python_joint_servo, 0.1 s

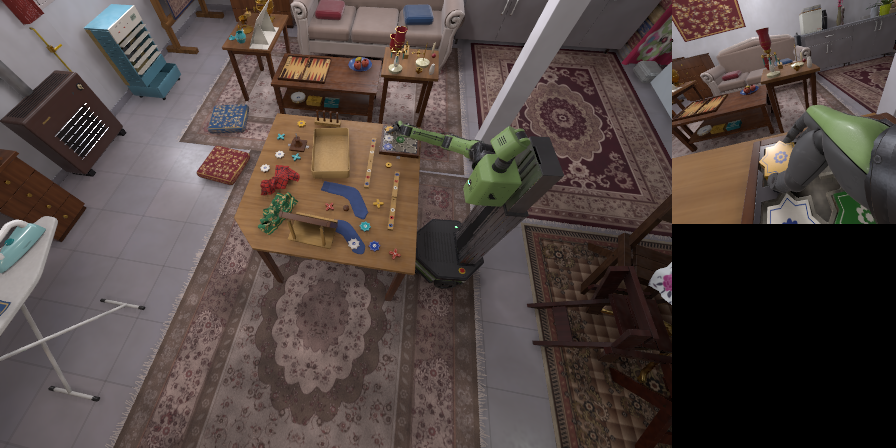R joints 15 52 82 -78 127, 516 -649 43, 63 -31 -71, -46 -89 -1, 33, tips 16 14 124, 15 79 125, 7 45 62, -10 43 56. Torso joints 547. Base. Camera 725 966 1482, 7 -49 -87, -100 -9 -3
arm.servo_j([0.270, 0.903, 1.432, -1.369, 2.221])
arm.gripper.move(0.033)
arm.move_thumb(0.016, 0.014, 0.124)
arm.move_index(0.015, 0.079, 0.125)
arm.move_middle(0.007, 0.045, 0.062)
arm.move_ring(-0.010, 0.043, 0.056)
torso.move(0.547)
base.move(0.000, 0.000, 0.000)

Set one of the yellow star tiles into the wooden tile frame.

arm.servo_j([0.270, 0.905, 1.433, -1.370, 2.221])
arm.gripper.move(0.034)
arm.move_thumb(0.016, 0.013, 0.124)
arm.move_index(0.015, 0.081, 0.125)
